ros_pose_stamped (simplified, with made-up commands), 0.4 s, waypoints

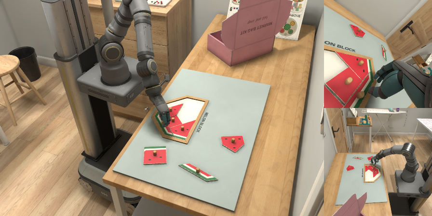R 427 -171 59, 0 1 -100, 81 -59 -1, 22, tips 13 22 105, 18 57 105, 3 56 105. Base. Camera 916 -923 884, -42 64 -65, 86 51 -5
pose: {position: {x: 0.4267, y: -0.1708, z: 0.0589}, orientation: {x: -0.892, y: -0.452, z: -0.003, w: 0.005}}
gripper: {position: 0.0219}
thumb: {thumb_x: 0.0126, thumb_y: 0.0219, thumb_z: 0.1047}
index: {index_x: 0.0177, index_y: 0.0565, index_z: 0.1053}
middle: {middle_x: 0.0031, middle_y: 0.0564, middle_z: 0.1054}
base: {forward: 0.0000, left: 0.0000, turn_left: 0.000}

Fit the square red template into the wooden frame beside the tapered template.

pose: {position: {x: 0.4616, y: -0.2941, z: 0.0549}, orientation: {x: -0.734, y: -0.679, z: 0.000, w: -0.002}}
gripper: {position: 0.0223}
thumb: {thumb_x: 0.0127, thumb_y: 0.0213, thumb_z: 0.1046}
index: {index_x: 0.0177, index_y: 0.0566, index_z: 0.1053}
middle: {middle_x: 0.0032, middle_y: 0.0564, middle_z: 0.1054}
base: {forward: -0.0001, left: 0.0001, turn_left: 0.000}
